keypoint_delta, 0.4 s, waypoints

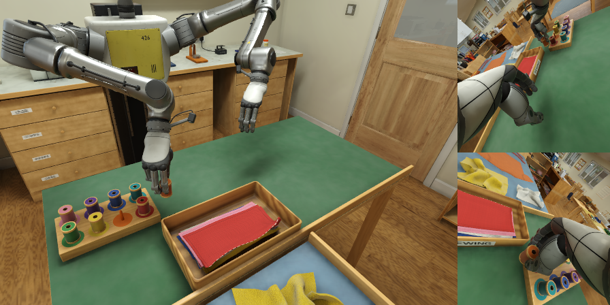R -163 482 563, 0 100 -1, -3 -1 -100, 25, tips 15 27 134, 25 70 136, 6 68 135, -11 47 60. L 80 424 837, 0 100 0, 30 0 95, 50, tips 13 -18 134, 25 -84 135, 7 -83 135, -11 -84 131. Base. Camera 1360, 2 55 84, 100 -4 0

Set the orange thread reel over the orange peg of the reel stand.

R415486456485499484515500519t500518495i498489497m500494498r500500500 L500500500498500495501500504t500500500i500500500m500499500r500499500 B500500500
